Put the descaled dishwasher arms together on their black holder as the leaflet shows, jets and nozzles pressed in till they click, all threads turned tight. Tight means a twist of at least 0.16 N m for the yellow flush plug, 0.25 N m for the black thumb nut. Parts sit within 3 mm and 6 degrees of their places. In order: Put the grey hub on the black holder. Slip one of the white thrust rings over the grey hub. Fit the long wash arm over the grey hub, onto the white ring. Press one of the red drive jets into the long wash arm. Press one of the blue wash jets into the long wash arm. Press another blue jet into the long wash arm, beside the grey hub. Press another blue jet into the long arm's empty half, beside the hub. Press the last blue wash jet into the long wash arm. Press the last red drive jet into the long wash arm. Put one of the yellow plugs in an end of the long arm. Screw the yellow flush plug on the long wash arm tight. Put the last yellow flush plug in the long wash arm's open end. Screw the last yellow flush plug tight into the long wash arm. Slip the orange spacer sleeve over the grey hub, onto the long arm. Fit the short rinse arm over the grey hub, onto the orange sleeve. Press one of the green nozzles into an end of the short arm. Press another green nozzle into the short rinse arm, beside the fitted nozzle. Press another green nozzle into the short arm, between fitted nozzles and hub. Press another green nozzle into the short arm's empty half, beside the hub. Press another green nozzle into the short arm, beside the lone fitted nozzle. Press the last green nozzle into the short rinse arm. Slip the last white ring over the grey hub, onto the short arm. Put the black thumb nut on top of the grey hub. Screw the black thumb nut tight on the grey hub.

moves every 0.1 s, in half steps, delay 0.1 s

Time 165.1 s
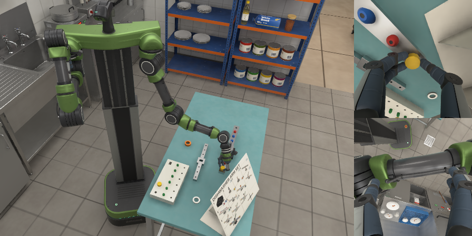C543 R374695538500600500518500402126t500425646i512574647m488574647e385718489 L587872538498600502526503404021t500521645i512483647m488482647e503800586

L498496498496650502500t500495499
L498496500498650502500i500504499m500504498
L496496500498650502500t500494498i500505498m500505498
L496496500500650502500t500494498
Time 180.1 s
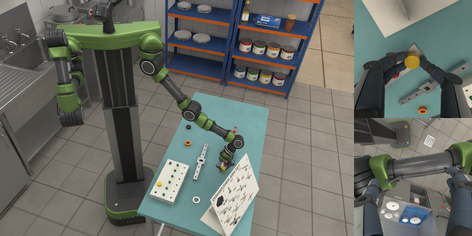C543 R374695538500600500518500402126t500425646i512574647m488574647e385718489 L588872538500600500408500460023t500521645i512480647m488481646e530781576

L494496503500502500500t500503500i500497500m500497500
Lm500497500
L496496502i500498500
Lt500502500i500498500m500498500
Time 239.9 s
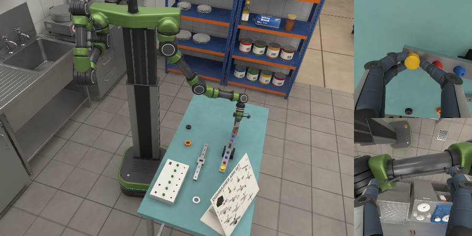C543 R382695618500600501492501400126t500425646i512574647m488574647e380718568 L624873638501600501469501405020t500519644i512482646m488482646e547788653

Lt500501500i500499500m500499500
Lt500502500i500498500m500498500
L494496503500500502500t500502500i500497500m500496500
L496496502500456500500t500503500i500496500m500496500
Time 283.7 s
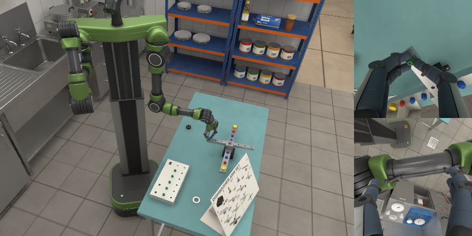C543 R381695560500600501517501402126t500425646i512574647m488574647e393718510 L570867601498600492586506550002t500509643i512488646m488490646e474807622

hold
hold
L502500504503500506500
L504492502503500510500
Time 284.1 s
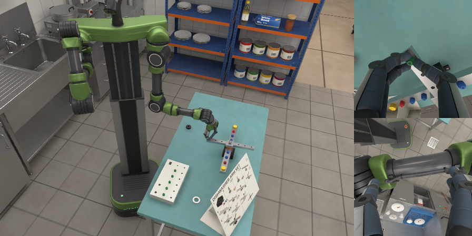C543 R381695560500600500517500402126t500425646i512574647m488574647e393718510 L570867601497600492586506550002t500509643i512488646m488489646e474807622

L506486501505500514500
L508480501505500514500
L504484502503500512500
hold
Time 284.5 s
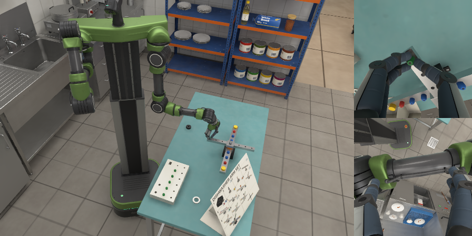C543 R382695560500600501517501402126t500425646i512574647m488574647e393718510 L571865601491599495586511550003t500509643i512489646m488490646e478807621

hold
hold
hold
hold
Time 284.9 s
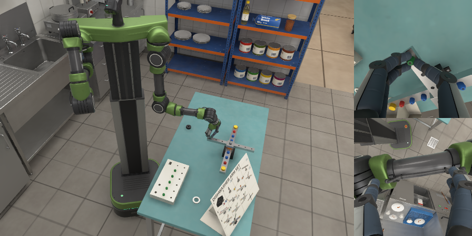C543 R382695560500600500517500402126t500425646i512574647m488574647e393718510 L571865601489599495585513550003t500509643i512489646m488490646e480807620

hold
hold
L496500502
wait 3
Lt500492497i500507498m500507498
L498498502t500501500i500501500m500501500
L498496502t500502500i500499500m500499500
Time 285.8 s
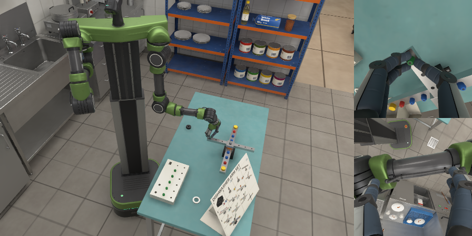C543 R382695560500600500517501402126t500425646i512574647m488574647e393718510 L571865601489599495585513550003t500510644i512488647m488489647e479807621

L498492502t500503500i500497500m500498500
L498482502t500503500i500496500m500496500
L496470500t500506501i500494500m500493500
L487462491t500508501i500494499m500493499
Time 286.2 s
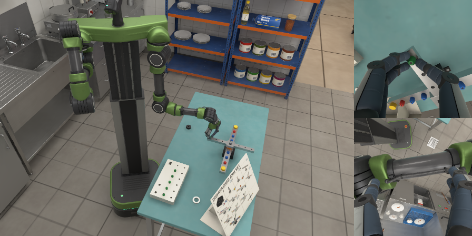C543 R382695560500600500517500402126t500425646i512574647m488574647e393718510 L571863601488599495585513550011t500514644i512485647m488486647e479807621

L472456476t500506501i500496500m500495500
L448454452t500503501m500498500
L423454428500500498500
L404466408
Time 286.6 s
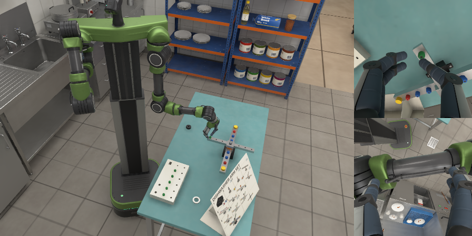C543 R382695560500600500517500402126t500425646i512574647m488574647e393718510 L566857597489599495585512550022t500520645i512481646m488481646e477807621

L391480399
L386492393
L384496392
L384500390
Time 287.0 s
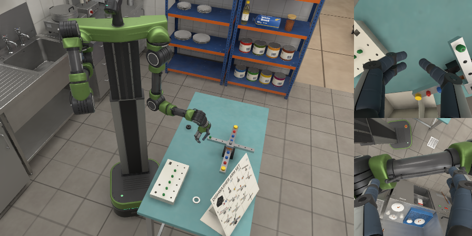C543 R382695560500600500517501402126t500425646i512574647m488574647e393718510 L549853580490599495586511550022t500520645i512480647m488481646e472807626

L384500390500500500500
L386508391
L388518393
L395542399498500500500
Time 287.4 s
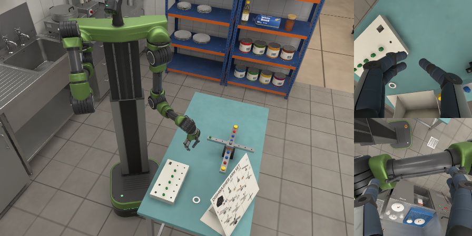C543 R382695560500600500517500402126t500425646i512574647m488574647e393718510 L531854563491600496586510550022t500520645i512480647m488481646e473807628

L401564406
L408584414
L417590423
L437580441
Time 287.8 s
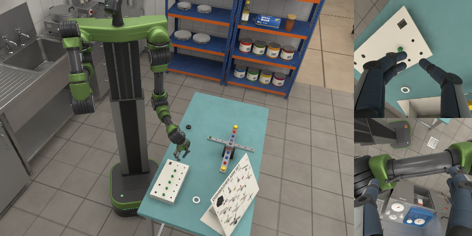C543 R382695560500600500517500402126t500425646i512574647m488574647e393718510 L515864548491600496586509550022t500520645i512480647m488481646e477807624

L457562462
L478538480
hold
hold
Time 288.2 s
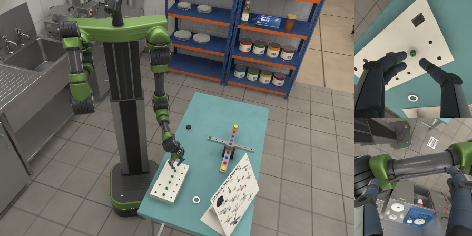C543 R382695560500600500517501402126t500425646i512574647m488574647e393718510 L509874541491599495586510550022t500520645i512480647m488481646e479807619

hold
hold
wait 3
L500498500
hold
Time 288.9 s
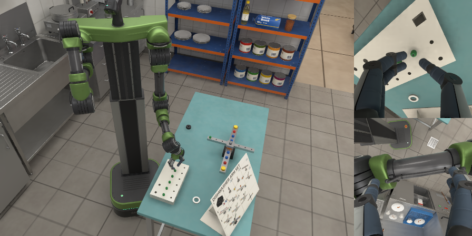C543 R382695560500600501517501402126t500425646i512574647m488574647e393718510 L508874541491599495586510550022t500520645i512480647m488481646e479807619

hold
L500510502
L500524502
L500540502
L500548502498500498500
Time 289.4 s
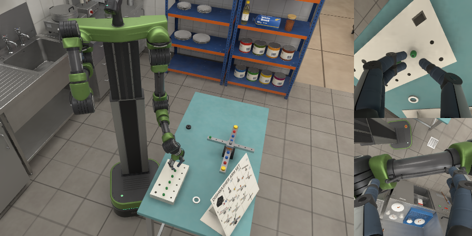C543 R382695560500600500517500402126t500425646i512574647m488574647e393718510 L509876541491599495586510550022t500520645i512480647m488481646e479807618

L500544502
L500534502t500496500i500504500m500504500
Li500505500m500505500
Lt500495500i500505500m500505500
